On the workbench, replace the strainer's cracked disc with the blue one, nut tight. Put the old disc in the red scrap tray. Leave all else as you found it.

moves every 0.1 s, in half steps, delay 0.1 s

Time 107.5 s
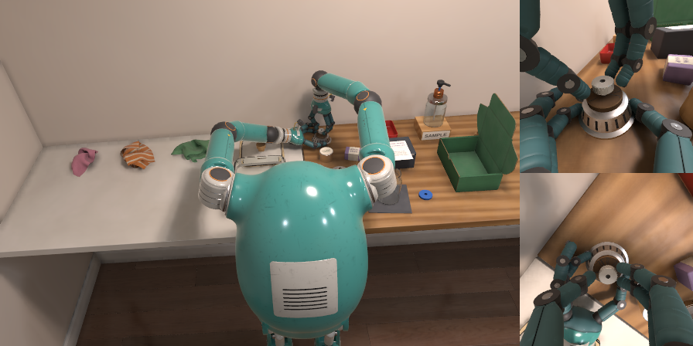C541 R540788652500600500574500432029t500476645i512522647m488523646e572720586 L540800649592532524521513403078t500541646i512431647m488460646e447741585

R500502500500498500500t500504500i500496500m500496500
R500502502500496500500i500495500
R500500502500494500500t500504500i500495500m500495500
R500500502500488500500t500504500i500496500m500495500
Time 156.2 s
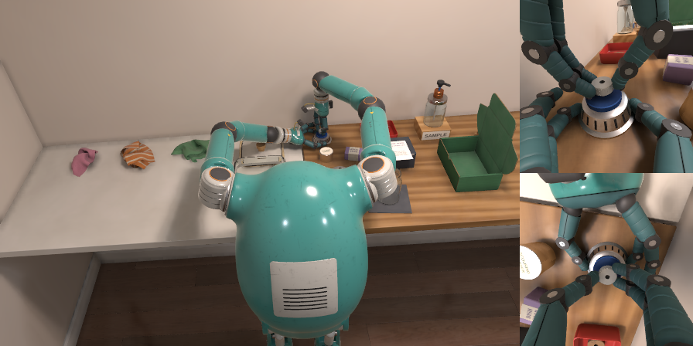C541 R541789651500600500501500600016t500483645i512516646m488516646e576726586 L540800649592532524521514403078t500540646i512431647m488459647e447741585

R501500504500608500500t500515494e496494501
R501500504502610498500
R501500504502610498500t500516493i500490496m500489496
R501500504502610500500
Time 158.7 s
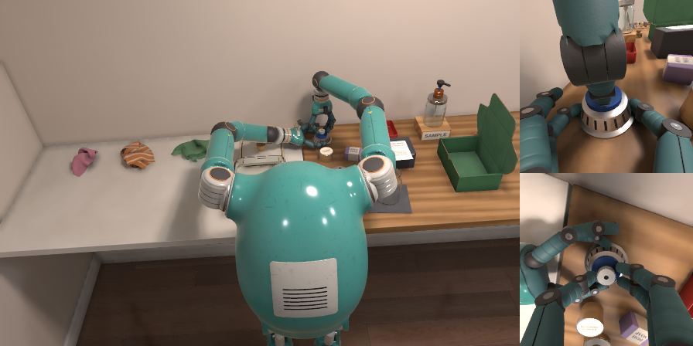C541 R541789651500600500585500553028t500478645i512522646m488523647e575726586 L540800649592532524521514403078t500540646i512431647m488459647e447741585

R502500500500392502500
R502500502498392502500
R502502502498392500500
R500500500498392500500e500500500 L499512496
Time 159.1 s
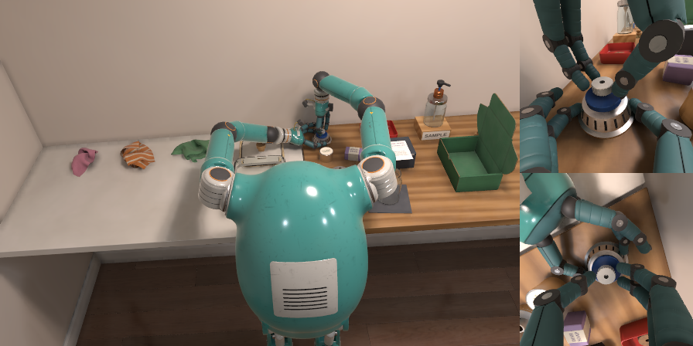C541 R541789651500600500519500598029t500476645i512522647m488523647e576727586 L540800649592532524521514403078t500540646i512431647m488459647e447741585

R500500500500390500500
R502500502500390500500
R502500502498392500500
R500500502498392500500e498500500
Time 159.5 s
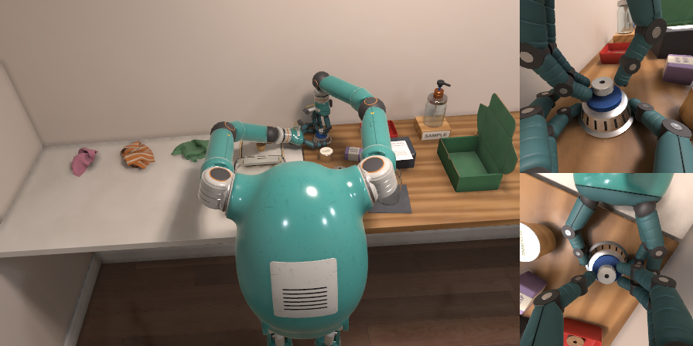C541 R541789651500600500440500580029t500476645i512522647m488523647e576727586 L540800649592532524521514403078t500540646i512431647m488459647e446741585

R500502502498390502500
R502500502498392502500
R503502504500392500500e498500500
R500502502500392500500
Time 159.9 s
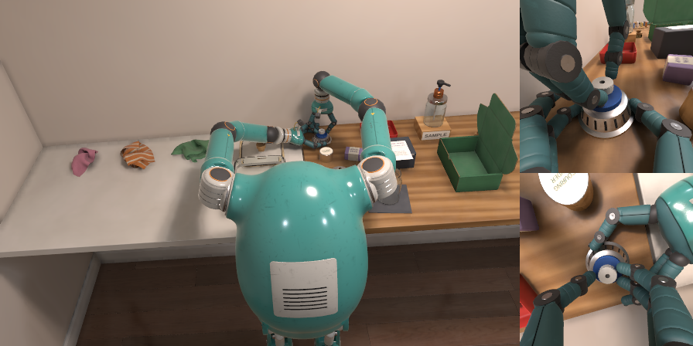C541 R542789652500600500401500510029t500476645i512522647m488523647e577728586 L540800649592532524521514403078t500540646i512431647m488459647e446741585

R498500502498392500500
R498502502498390500500
R498502502498390500500e496500499 L500514498
R500502502500392500500
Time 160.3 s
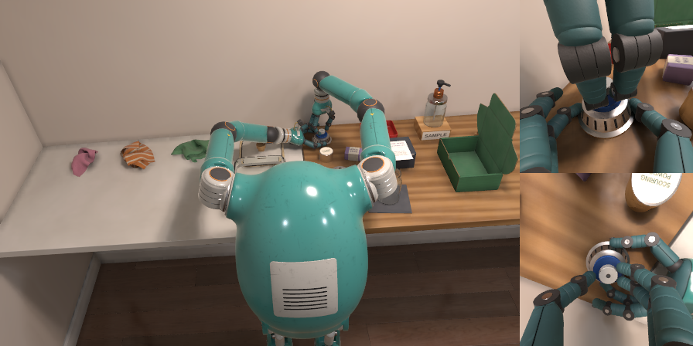C541 R541789652500600500425500434029t500476645i512522647m488523647e576728586 L540800649592532524521514403078t500540646i512431647m488459647e447741585

R498500502500392502500 L499512496
R500502502498392502500
R498500500498390500500e496498501 L500514498
R498500500500398500500
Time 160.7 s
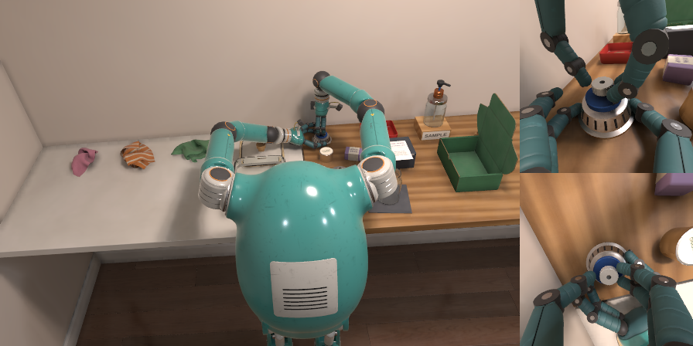C541 R541789652500600500498500400029t500476645i512522647m488523647e576729586 L540800649592532524521514403078t500540646i512431647m488459647e447741585

R498500500500436500500 L499512496
R502502502
hold
R500500502500500500500
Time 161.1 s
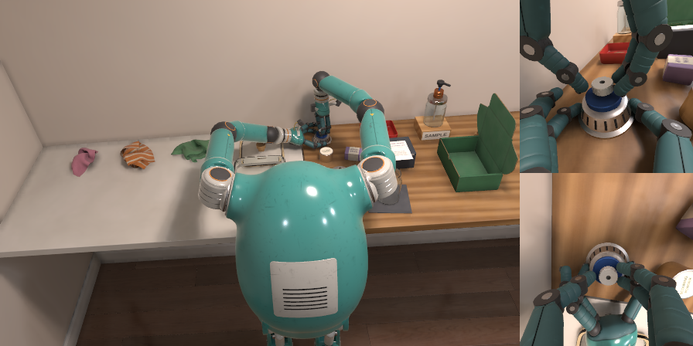C541 R541789652500600500526500403029t500476645i512522647m488523647e575729586 L540800649592532524521514403078t500540646i512431647m488459647e447741585

hold
R500500500
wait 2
Rt500503500i500496500m500495499
R500500502500502500500t500504500i500495500m500494499
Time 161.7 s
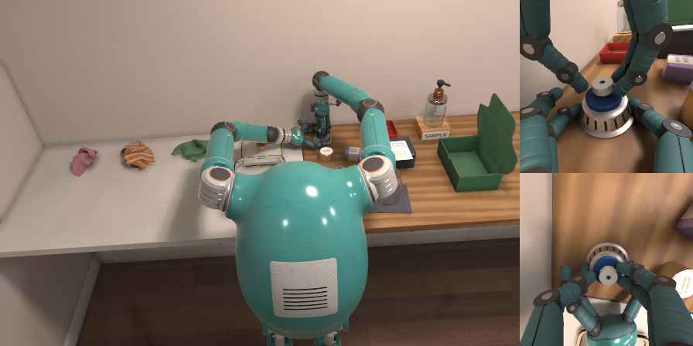C541 R541789652500600500526500403028t500477645i512522647m488522647e576729586 L540800649592532524521514403078t500540646i512431647m488459647e447741585

R500500502500506500500m500494500
R500500500500514500500t500504500i500496500m500500501
R500500502500532500500t500500501i500499500m500499500
R500502502500554500500t500503499i500497499m500496498
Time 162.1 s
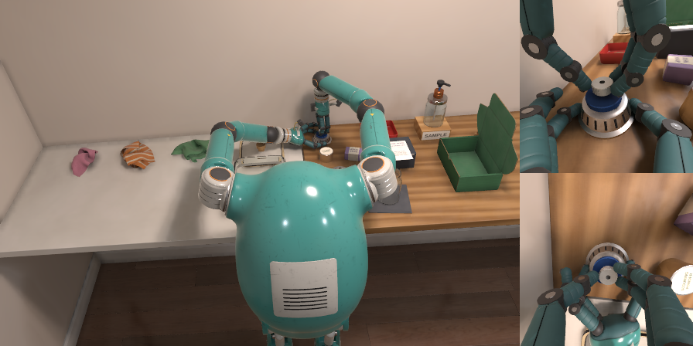C541 R541789652500600500513500401021t500481645i512517647m488520647e575729586 L540800649592532524521514403078t500540646i512431647m488459647e447741585

R500502500500578500500t500509496i500492497m500490496
R500500500502598500500t500515493i500488495m500486494e502494502
R500500502502608500500m500487495
R498498502502608500500t500513495i500489496m500487496
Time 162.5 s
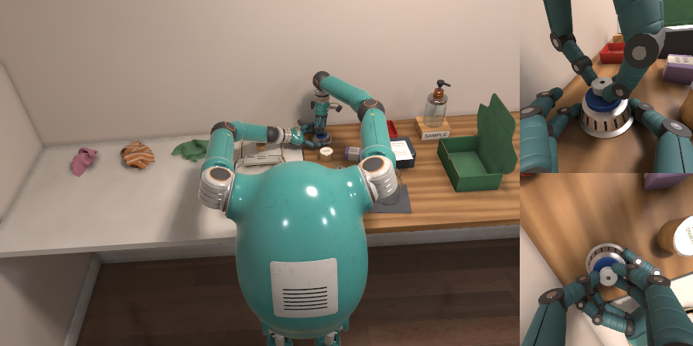C541 R542789652500600500447500415016t500484644i512515646m488518646e576729586 L540800649592532524521514403078t500540646i512431647m488459647e447741585

R498498502502608500500e498494500
R498498502502610500500 L499514496
R498498502502610500500
R500500502502608500500 L501514496
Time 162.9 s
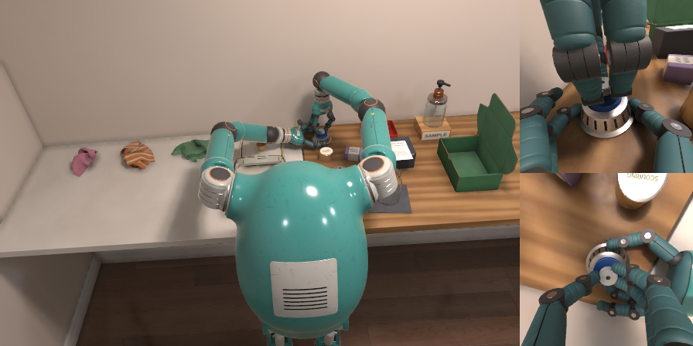C541 R542789651500600500402500481016t500483644i512515646m488517646e577728586 L540800649592532524521514403078t500540646i512431647m488459647e447741585

R501500504502610500500e498492502
R501500504500610500500
R501500504500610500500
R503500504502610498500 Lm500505499
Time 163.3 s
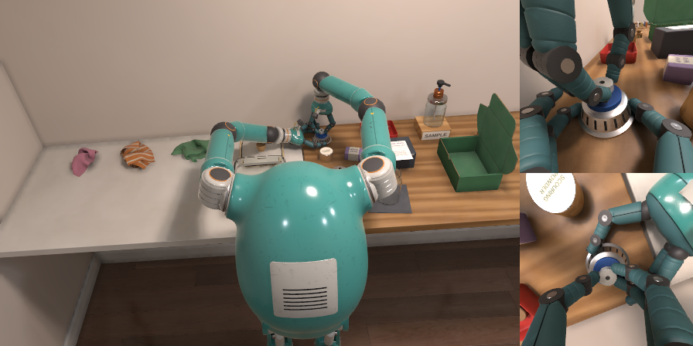C541 R541789651500600500420500560016t500483644i512514645m488517646e576727586 L540800649592532524521514403078t500540646i512431647m488459647e447741585

R503500504502610498500e498492500 Lm500508498
R503500504502608498500 Lm500512497
R503500504502610498500 Lm500518497
R503500504502610500500 Lm500523496
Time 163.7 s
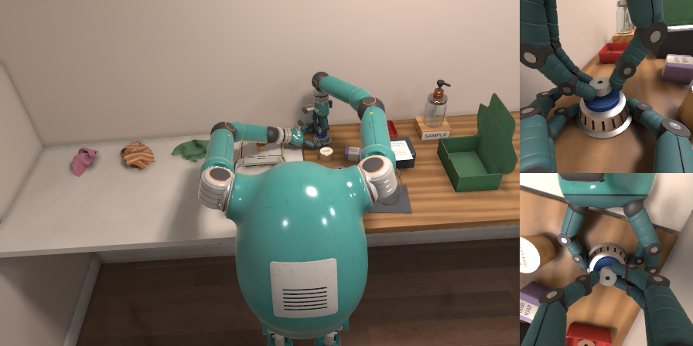C541 R541789651500600500489500599016t500483644i512514645m488517646e576727586 L540800648592532524520513403077t500538646i512431647m488457646e447741585

R505500503502610500500e500494500 Lm500526496
R504500501500610498500
R503500504500610498500
R503500504502610500500
